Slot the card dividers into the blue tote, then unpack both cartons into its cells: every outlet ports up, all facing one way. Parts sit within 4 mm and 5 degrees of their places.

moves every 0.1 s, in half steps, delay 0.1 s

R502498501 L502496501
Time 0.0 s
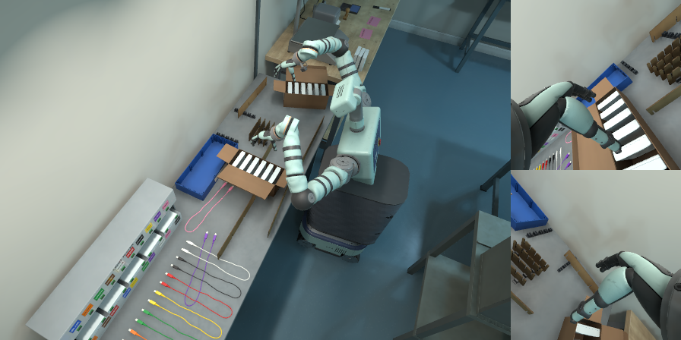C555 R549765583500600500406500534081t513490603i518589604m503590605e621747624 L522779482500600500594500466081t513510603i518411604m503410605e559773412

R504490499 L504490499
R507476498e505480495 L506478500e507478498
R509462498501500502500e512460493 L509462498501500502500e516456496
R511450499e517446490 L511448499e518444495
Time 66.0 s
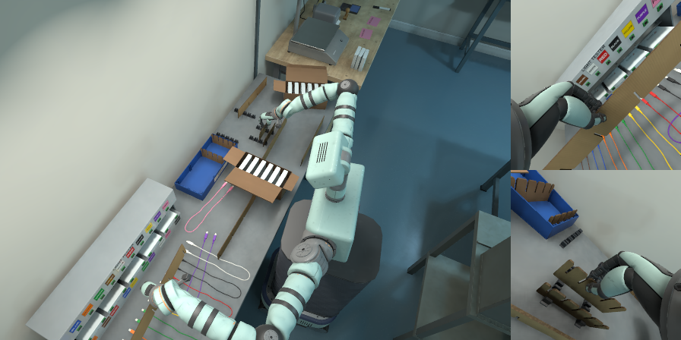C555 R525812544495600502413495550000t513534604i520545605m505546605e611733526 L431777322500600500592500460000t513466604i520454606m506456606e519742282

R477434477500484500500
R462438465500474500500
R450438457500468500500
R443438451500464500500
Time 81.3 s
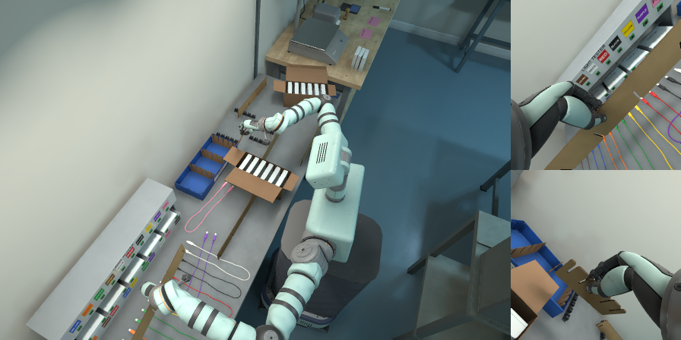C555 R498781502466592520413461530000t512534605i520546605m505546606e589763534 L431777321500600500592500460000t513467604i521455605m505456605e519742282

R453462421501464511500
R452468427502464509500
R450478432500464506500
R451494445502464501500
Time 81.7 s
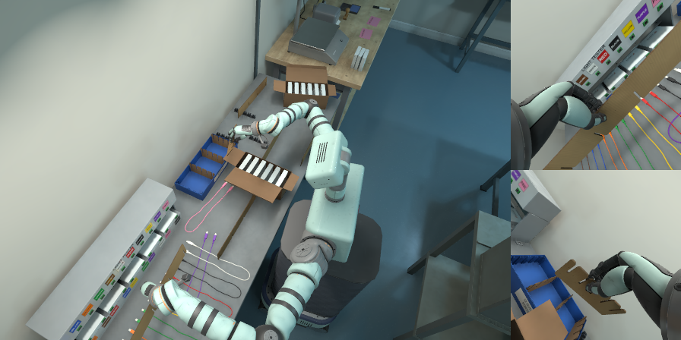C555 R486773484455589510411455506000t512534605i520546605m505546606e574769531 L431777322500600500592500460000t513466604i521455605m506456605e519742282

R450510455503464497500
R451524466504464493500t500508497i498496498
R453536475503466488500
R453540481504466487500
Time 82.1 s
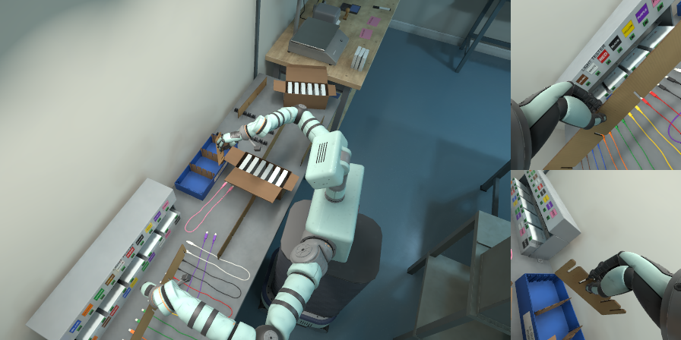C555 R475775473457590501412457481000t512534605i520546605m505546606e563773526 L431777321500600500592500460000t513466604i521455605m506456605e519742282

R453540481506466485500
R454540479506468485500
R454540479506468487500
R454540479506468487500
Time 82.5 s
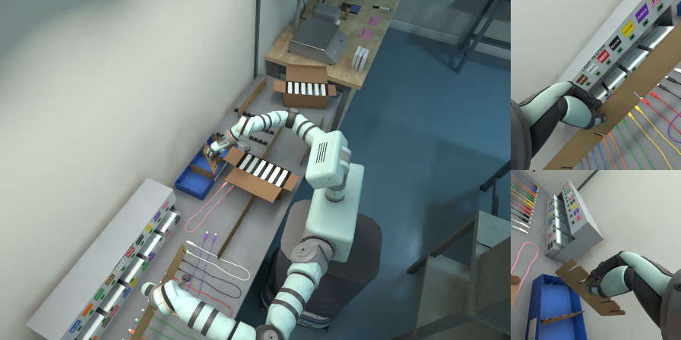C555 R465785467468595495415469457000t512534604i519546605m505546606e554775521 L431777321500600500592500460000t513466604i521455605m506456605e519742282

R454540479506468487500
R456540480506468485500
R456538480506468485500
R454538479506468487500
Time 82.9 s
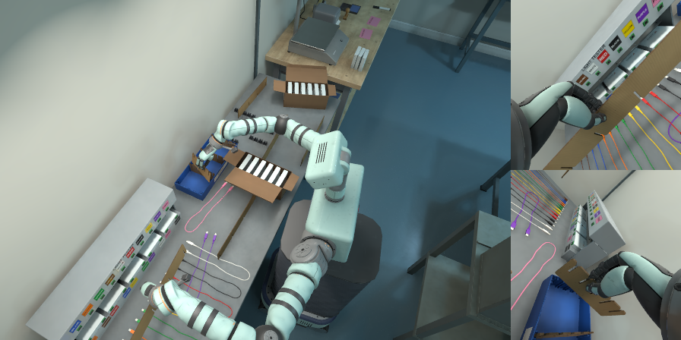C555 R454794462481598493426480436000t512534604i519546605m505546606e542777512 L431777321500600500592500460000t513466604i521455605m506456605e519742282

R454538479508468488500
R458534480508470488500
R466530482505474489500
R477522487504482493500
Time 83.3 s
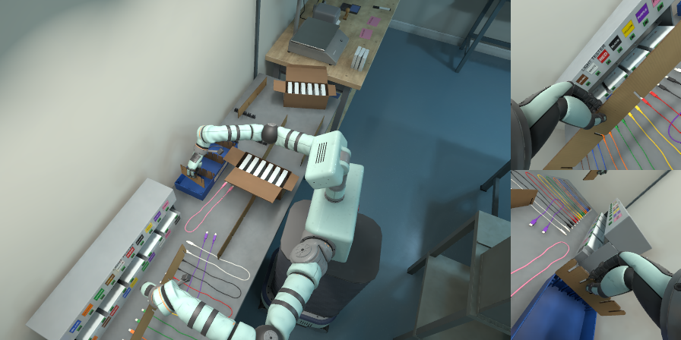C555 R444803457493600494443491419000t512534604i519546605m505546606e528775496 L431777321500600500592500460000t513466604i521455605m506456605e519742282

R487512494503490497500
R496504499
hold
R505498504502500501500
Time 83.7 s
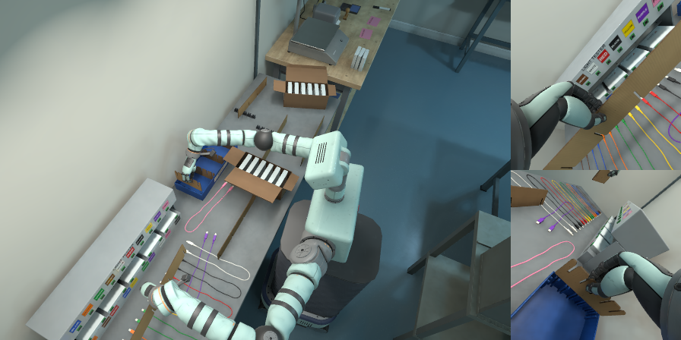C555 R440807455498600495450494413000t512534604i519546605m505546606e523771485 L431777321500600500592500460000t513466604i521455605m506456605e519742282

hold
R504496501i500496499m500494497
hold
hold
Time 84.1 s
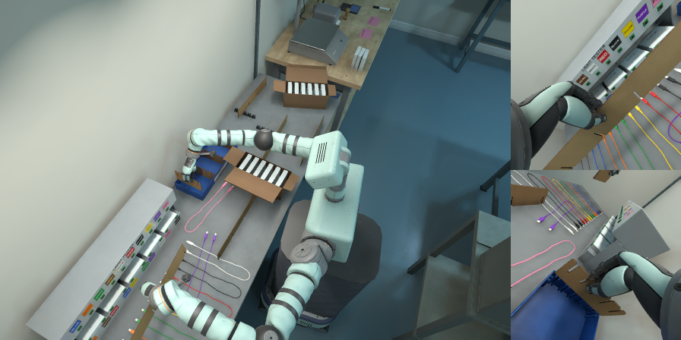C555 R440807455498600496451495413000t512534604i519546605m505546606e523771485 L431777321500600500592500460000t513466604i521455605m506456605e519742282

hold
R506496502
hold
R506496502
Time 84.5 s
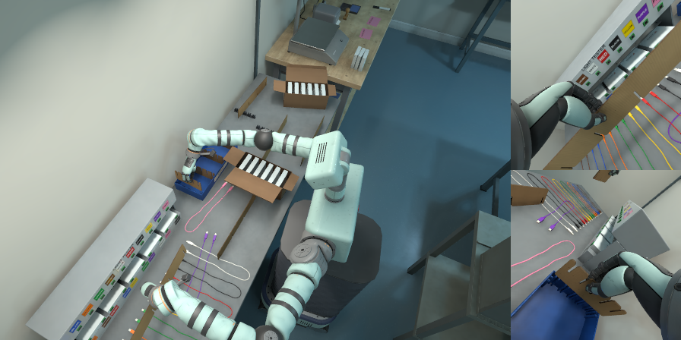C555 R440807455498600496450495413000t512534605i520545605m506545606e523771485 L431777321500600500592500460000t513466604i521455605m506456605e519742282

hold
hold
R506502502500496500500
R506508502501494502500
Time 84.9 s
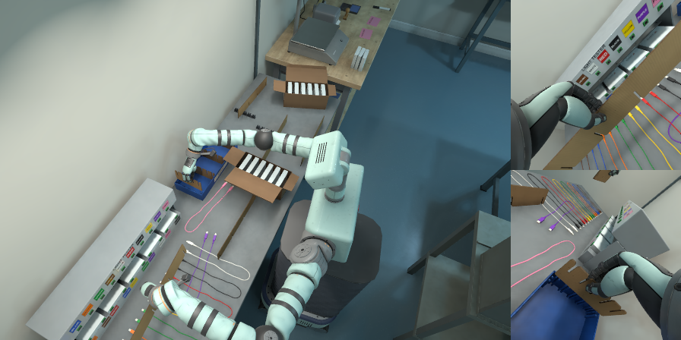C555 R440807455498600496450495413000t512534605i520545605m506545606e523771486 L431777321500600500592500460000t513466604i521455605m506456605e519742282

R504512499503494503500
R504514499504494501500
R504512499
R504512501500498500500
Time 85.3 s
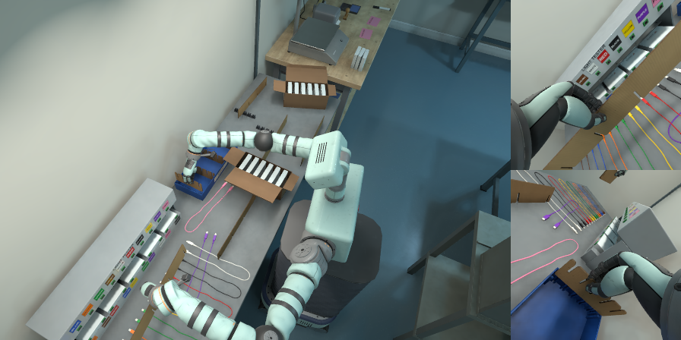C555 R440810455497600498455496411000t512534605i520545605m506545606e522772484 L431777321500600500592500460000t513466604i521455605m506456605e519742282

R506512502
R506508502
R504502501
hold
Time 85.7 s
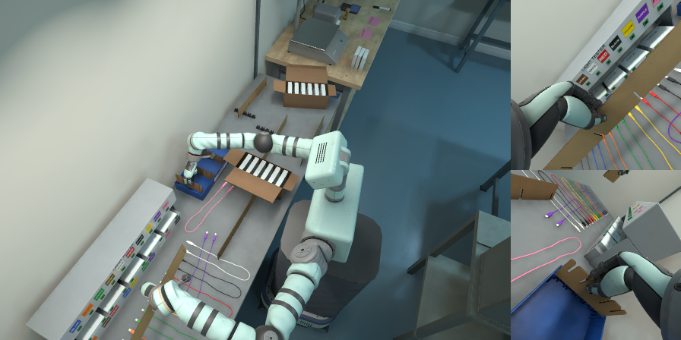C555 R440813455497600498455496411000t512534605i520545605m506545606e522774483 L431777321500600500592500460000t513466604i521455605m506456605e519742282

hold
hold
R506506500
R504516499 Lt501491497i498504499m499505498
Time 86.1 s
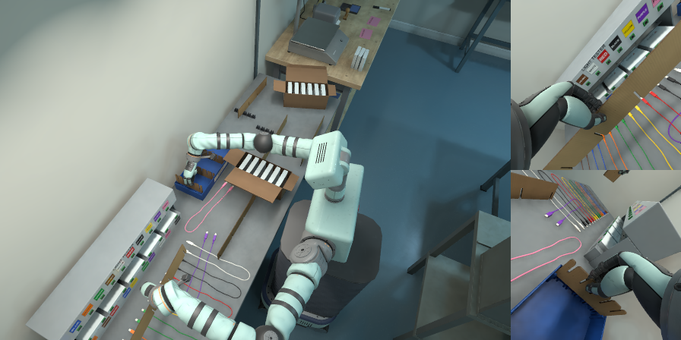C555 R440814455497600498455496411000t512534605i520545605m506545606e522774483 L431777321500600500592500460000t513466604i521455605m506456605e519742282

R504524501
R504530501
R506526502
R506516502t500506498i499497499m499496498
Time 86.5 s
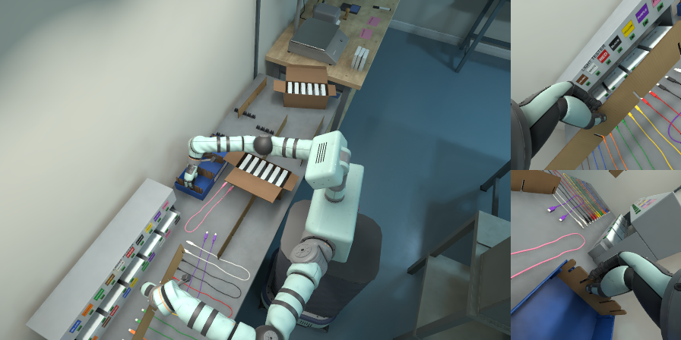C555 R440820455497600498455496411000t512534605i520545605m506545606e522776482 L431777321500600500592500460000t513466604i520454606m506456605e519742282

R504506501t500502499i500499499m500499499
Rt500499500i500501500m500501500
Rt500499500i500502500
Rt500498500i500502500m500502500
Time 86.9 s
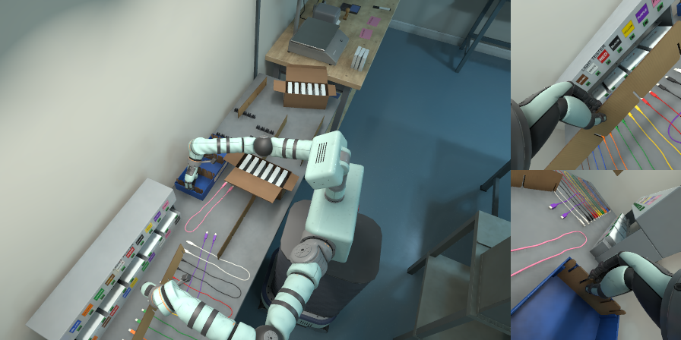C555 R440822455497600498455497411001t512533605i520546605m506546606e522777481 L431777321500600500592500460000t513466604i520454606m506456605e519742282

Rt500498500i500503500m500503500
Rt500494500i500505500m500506500
Rm500505500
Rm500503500
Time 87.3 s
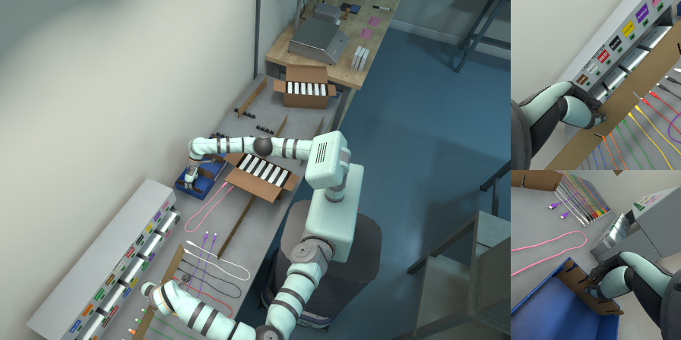C555 R440822455497600498455497411006t512530605i520549605m506549606e522777481 L431777321500600500592500460000t513466604i520454606m506456605e519742282

hold
R506494500
R506486500t501500500
R506476502
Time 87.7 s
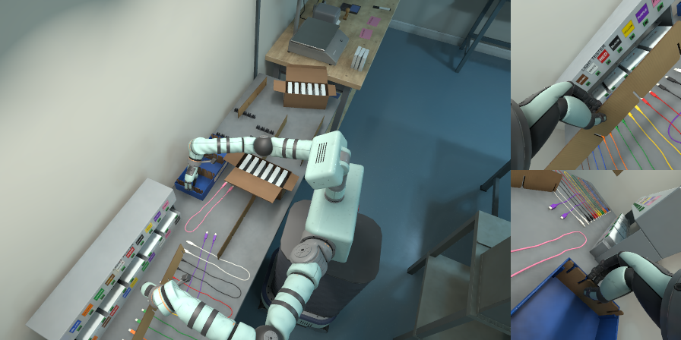C555 R440821455497600498455497411013t512526605i520552605m506552606e522777481 L431777321500600500592500460000t513466604i520454606m506456605e519742282

R504464501
R504452501
R506440502
R506430502
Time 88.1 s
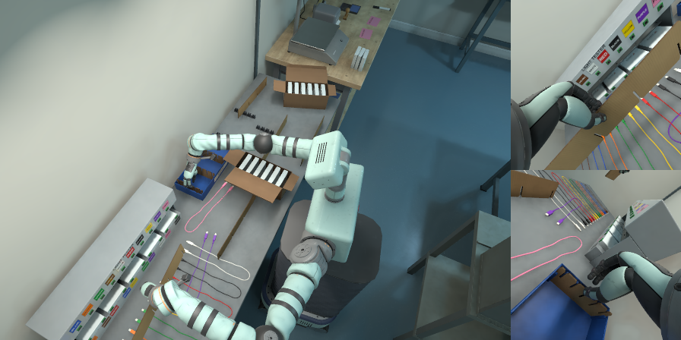C555 R440815455497600498455497411013t513526605i520552605m506552606e522774483 L431777321500600500592500460000t513466604i520454606m506456605e519742282

R504430499
R504436501
R506452502
R506468502
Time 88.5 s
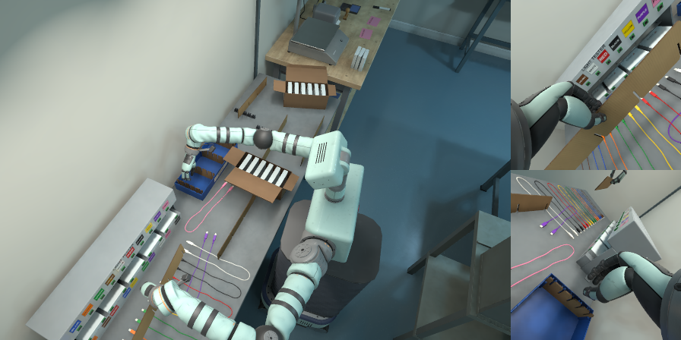C555 R440799455497600498455497411013t513526605i520552605m506552606e522768484 L431777321500600500592500460000t513466604i520454606m506456605e519742282

R504484501
Lt500492497
hold
hold
R513494506499504502500 L504486501
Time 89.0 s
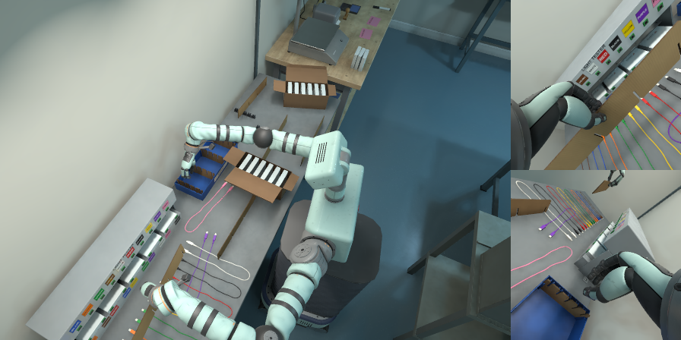C555 R440797455497600498455497411013t513526605i520552605m506552606e521766484 L431777321500600500592500460000t513466604i520454606m506456605e519742282

R523492513499510502500 L505474505
R538490527500518500500 L508474523
R551488535501524498500e546516575 L513478543
R561486542499530498500 L517484559501502502500
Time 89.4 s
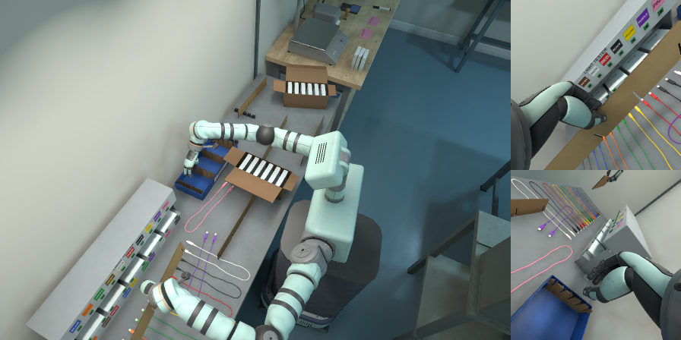C555 R444796458496600498449497414013t513526605i520552605m506552606e526769493 L431774323500600500592500460000t513467604i520454606m506456605e519742283

R568484546499534498500 L518490569
R572484547499536498500 L519494574
R572484547499536498500 L519496574502502501500
R570484546499536498500 L519498574502504501500
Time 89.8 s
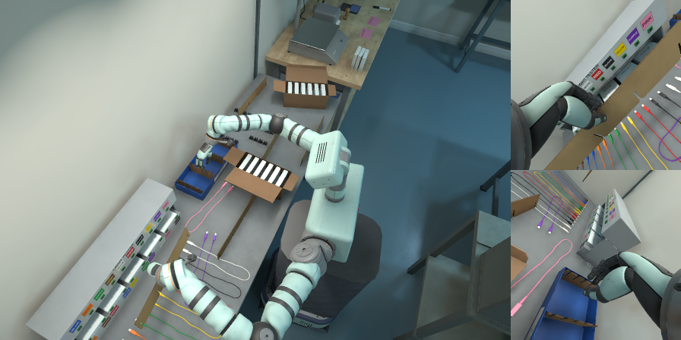C555 R458793467497600499429497430013t513526605i520552605m506552606e540771511 L435772337499600500591501459000t513467604i520454606m506456605e515743285

R570482546499536498500 L519496574
R570482548499536498500 L519496574501502502500
R570482548499536498500 L519498574
R570482548499534498500 L520498572501502502500
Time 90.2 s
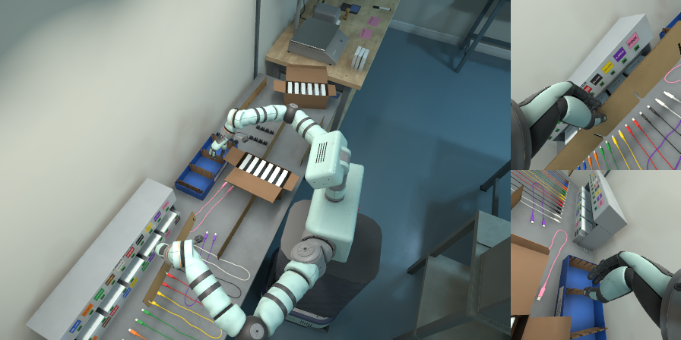C555 R471790476497600499414497449013t513526605i520552605m506552606e556767524 L438772352498600501590502457000t513467604i520454606m506456605e508745289

R570482548501536498500 L520498572
R570482548501536498500 L519496574502502501500
R570484548499536498500 L517496573502502501500
R570482546499536498500 L520498572501502502500
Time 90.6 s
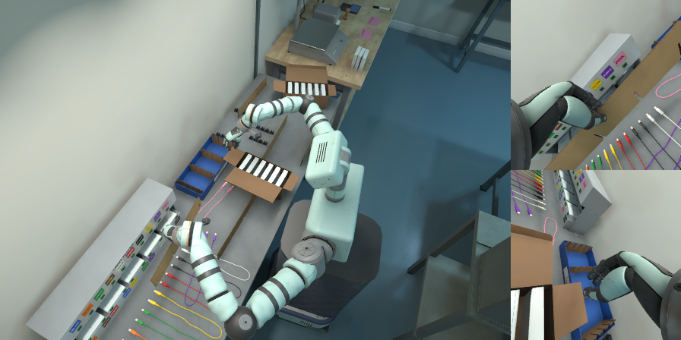C555 R488787488498600500403498477013t513526605i520552605m506552606e573759531 L441772370497600502590504456000t513467604i520454606m506456605e501747296

R568482546501536498500 L520498572501502502500
R563484542501532498500 L520496572
R553486535499526498500 L518496571501502502500
R539488525501520498500 L518498571501504502500
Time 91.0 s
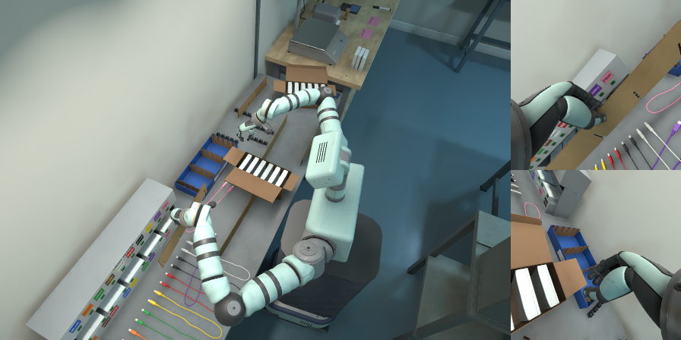C555 R502784498498600500400498503013t513526605i520552605m506552606e591749533 L445772386496600503589505455000t513467604i520454606m506456605e493747306

R525492515501514498500 L518498571
R512494508 L518498569502502501500
L518496571
L518498571501502502500
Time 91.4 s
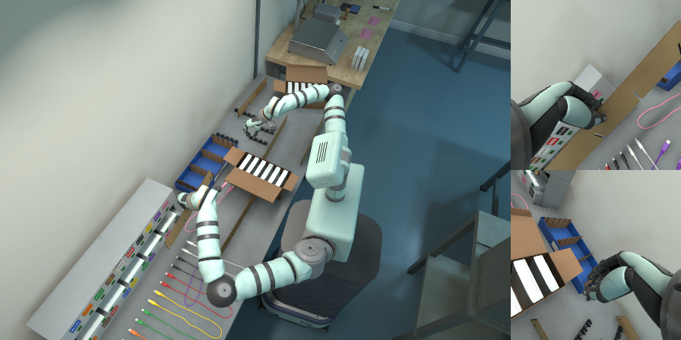C555 R508783502499600500401499514013t513526605i520552605m506552606e599744532 L448772402495600503588506454000t513467604i520454606m506456605e486747318

L520498570t499492497
L520496570501502502500
L518496569
L518498569504502501500
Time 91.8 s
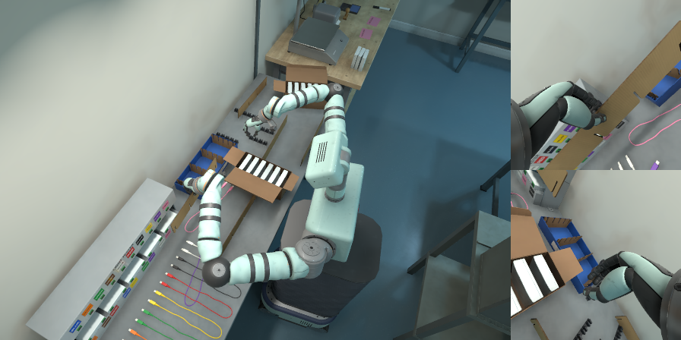C555 R508783502500600500401500514013t513526605i520552605m506552606e599744532 L452772418494600504588507453000t513467604i520455606m506456605e482746333

L518496569
L518496569501502502500
L518498569501502502500
L518496569503502503500
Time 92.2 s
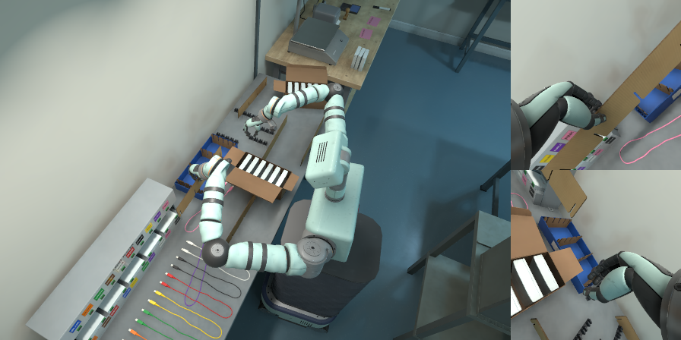C555 R508783502500600500401500514013t513526605i520552605m506552606e599744532 L455772435494600505587508451000t513467604i520455606m506456605e481745347

L518498569
L518498569501502502500
L518496569
L519496567501502502500
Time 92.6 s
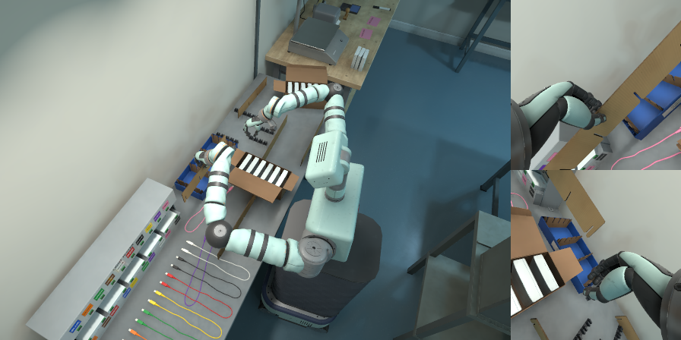C555 R508783502500600500401500514013t513526605i520552605m506552606e599744532 L459773451492600505586509451000t513467604i520455606m506456605e483745363

L519496567503504503500
L518498569
L518500569
L517510567503502503500
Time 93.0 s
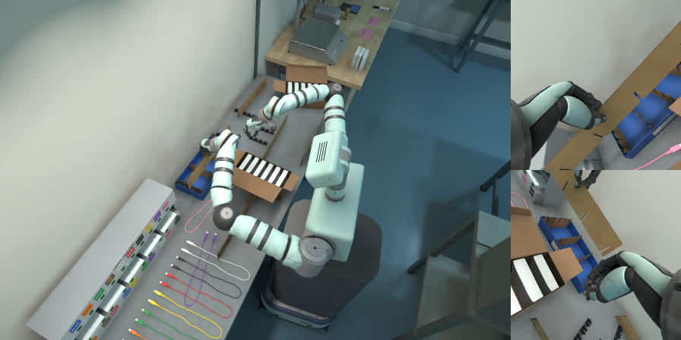C555 R508783502500600500401500514013t513526605i520552605m506552606e598744532 L462773467492599506585510449000t513467604i520455606m506456605e488745378

L516522561
L514540547
L509556534
L504564516
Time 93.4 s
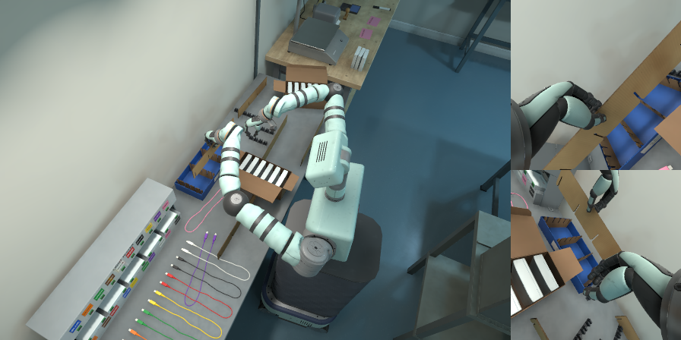C555 R508783502500600500401500514013t513526605i520552605m506552606e598744532 L465778481491599507585511448000t513467604i520455606m506456605e495748391

L501568502
L502570499
L503566497
L503550497e501524502
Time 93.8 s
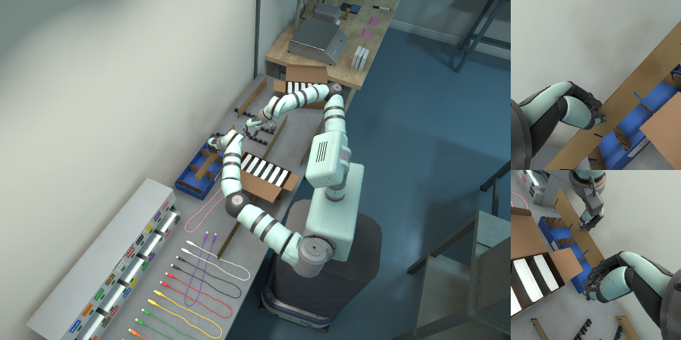C555 R508783502500600500401500514013t513526605i520552605m506552606e598744532 L466792483490599507585512449000t513467604i520455606m506456605e496756393

L503532497
L501514496
hold
L501498496
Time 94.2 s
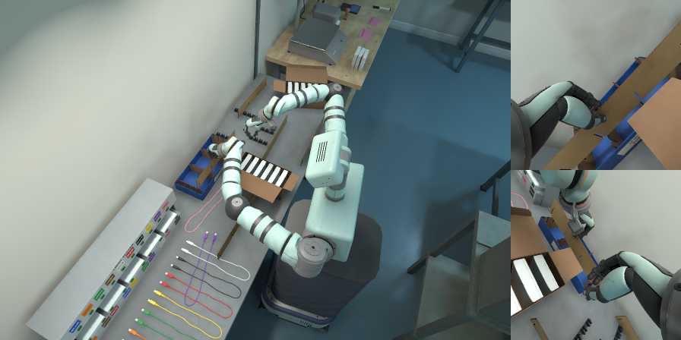C555 R508783502500600500401500514013t513526605i520552605m506552606e598744532 L466802484490599507585512448000t513467604i520455606m506456605e496760393

hold
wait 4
R500498494 L502496494
L500496494
R499496496
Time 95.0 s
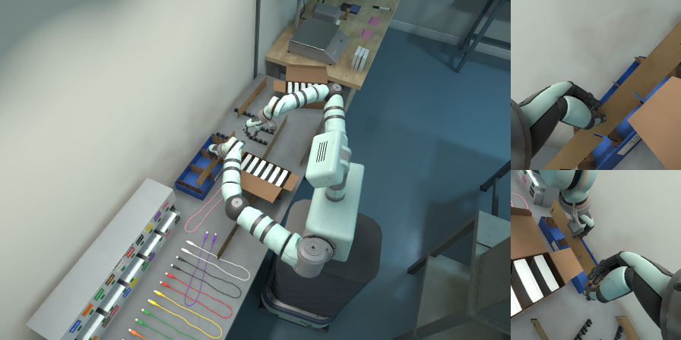C555 R508783502500600500401500514013t513526605i520552605m506552606e598744532 L466803483490599507585512448000t513467604i520455606m506456605e496760392

hold
hold
L503506497
L505518495499498502500
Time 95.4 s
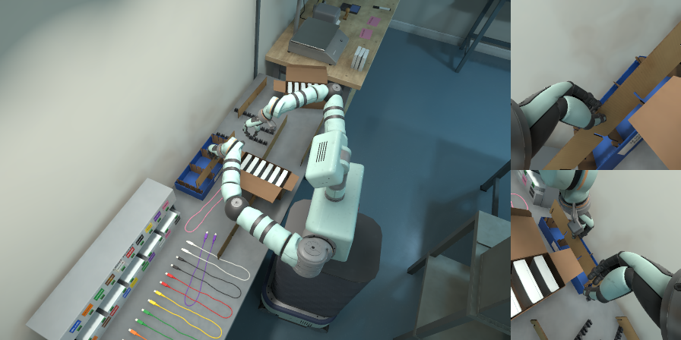C555 R508783502500600500401500514013t513526605i520552605m506552606e598744532 L465803483490599507585512448000t513467604i520455606m506456605e496760392

L504522495501496502500
L503518497
L501516496
L501514496
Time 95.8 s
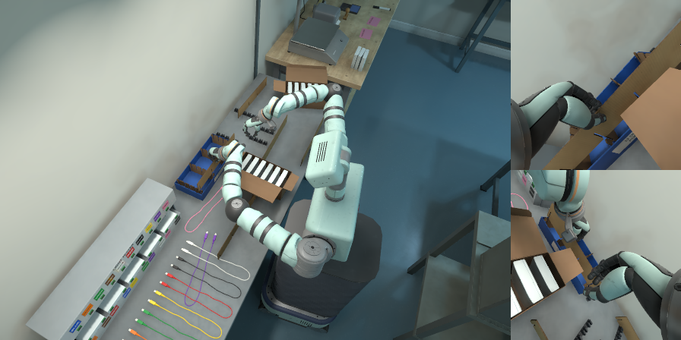C555 R508783502500600500401500514013t513526605i520552605m506552606e598744532 L466808483489599508586513450000t513467604i520455606m506456605e496763392

L501512496
L501512496
L503512497
L502510499
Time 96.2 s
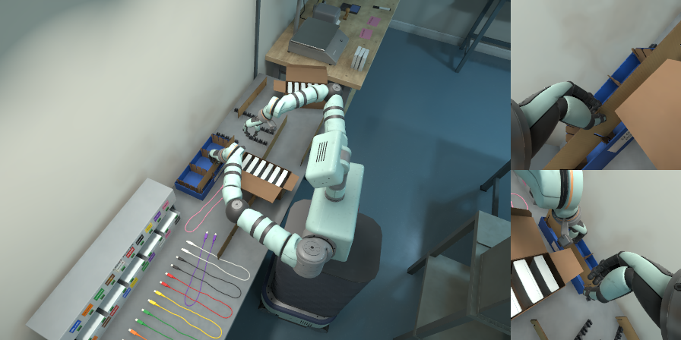C555 R508783502500600500401500514013t513526605i520552605m506552606e598744532 L466812483489599508586513450000t513467604i520455606m506456605e496765392

hold
hold
hold
L503506497499500498500
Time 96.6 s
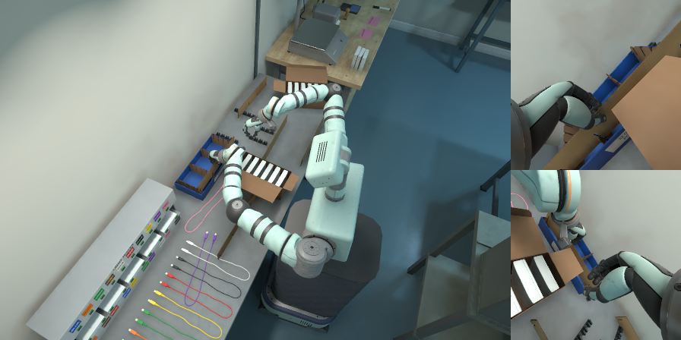C555 R508783502500600500401500514013t513526605i520552605m506552606e598744532 L466813483489599508586513450000t513467604i520455606m506456605e497766393

L502516494
L501526496
L501530496
L503526497
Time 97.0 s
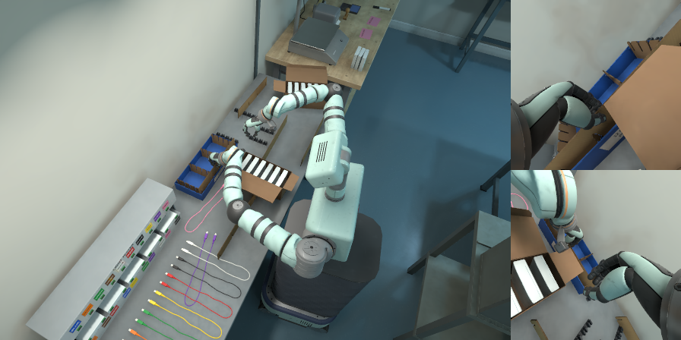C555 R508783502500600500401500514013t513526605i520552605m506552606e598744532 L466818483490599507586512450000t513467604i520455606m506456605e497768393

L503518497t500494498i500503499m499504498
Lt500498500i500501500m500501500
Lt500501500i500499500m500499500
Lt500501500i499499500
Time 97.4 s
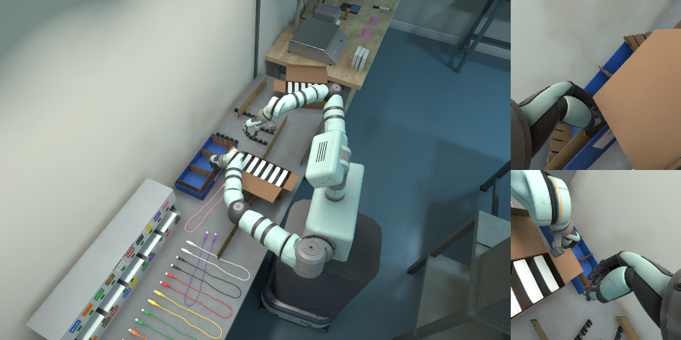C555 R508783502500600500401500514013t513526605i520552605m506552606e598744532 L466822483490599507586512450000t513467604i520454606m506455606e498771393

Lt500502500i500498500m500498500
Lt500502500i500497500m500497500
Lt500505500i500494500m500493500
Lt500504500
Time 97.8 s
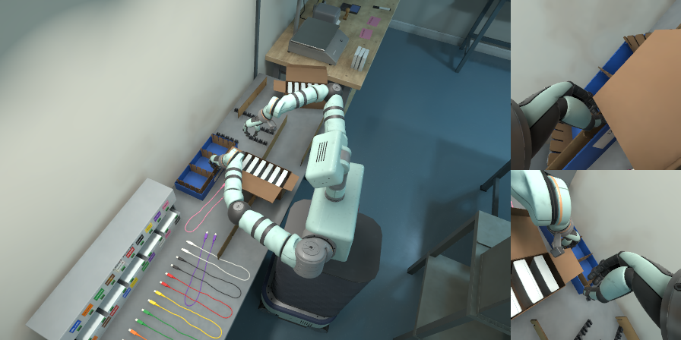C555 R508783502500600500401500514013t513526605i520552605m506552606e598744532 L466821483490599507586512450005t513470604i520452606m506453606e498771393

hold
hold
Lt500502500
L501488496i501500499
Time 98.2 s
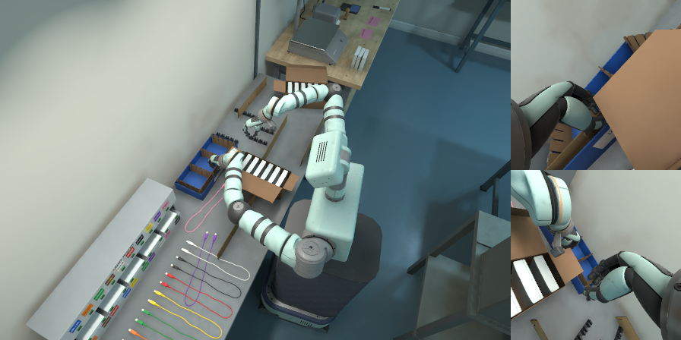C555 R508783502500600500401500514013t513526605i520552605m506552606e598744532 L466821483490599507586512450012t513472604i519447606m506448606e498771393

L501476496t500503501
L503464497t500501501e499478502
L503452497e498470501
L501438496t500499500
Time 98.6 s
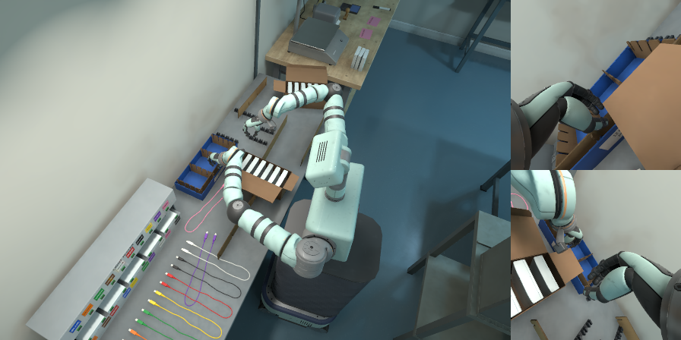C555 R508783502500600500401500514013t513526605i520552605m506552606e598744532 L466816483490599507586512450014t512474605i520448605m506447606e497768393

L501430496
L501430498
L501436498
L503452497
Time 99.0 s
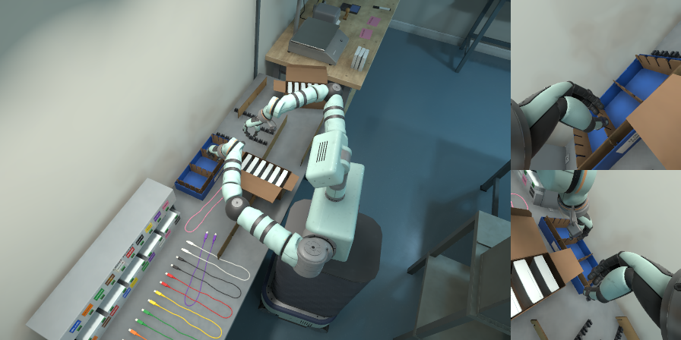C555 R508783502500600500401500514013t513526605i520552605m506552606e598744532 L466802483490599507586512450013t513473605i520447605m506447606e496761393

L503470497
L501482496
L501492496
hold
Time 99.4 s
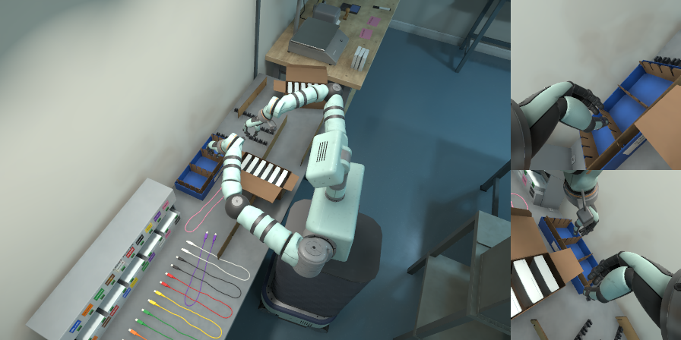C555 R508783502500600500401500514013t513526605i520552605m506552606e598744532 L466797483490599507586512450013t513473605i520447605m506447606e496757393

hold
B500502496
B499507486
B498514471
L502494492 B497522457
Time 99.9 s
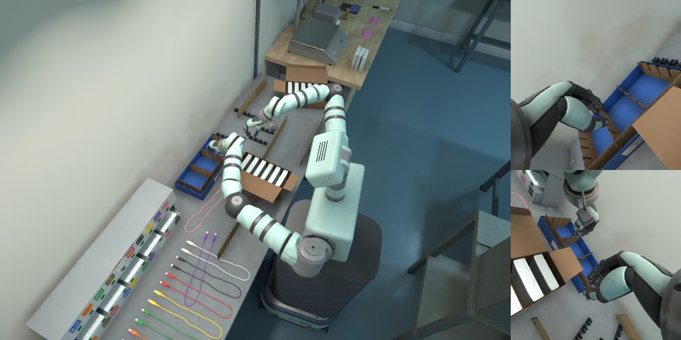C555 R509783503500600500401500516013t513526605i520552605m506552606e600744530 L467797485490599507585512448013t513473605i520447605m506447606e496757393

R503494490 B496528445
B495532436
B495535431
B496536430
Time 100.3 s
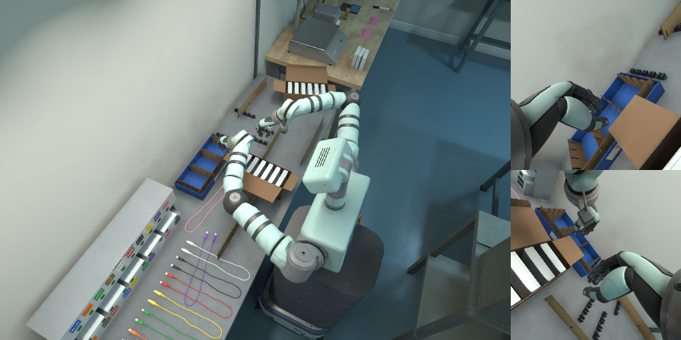C555 R525783502500600500405500531013t513526605i520552605m506552606e619744516 L480796491492599509576512436013t513473605i520447605m506447606e494757397

B496535432
B496532437
B497527446
B497521457
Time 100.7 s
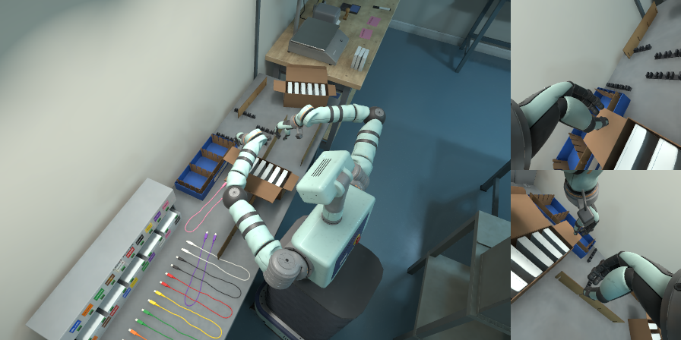C555 R544783499500600500413500550013t513526605i520552605m506552606e639744493 L498797497494599510561512421013t513473605i520447605m506447606e493757402

B498514471
B499506487
hold
hold
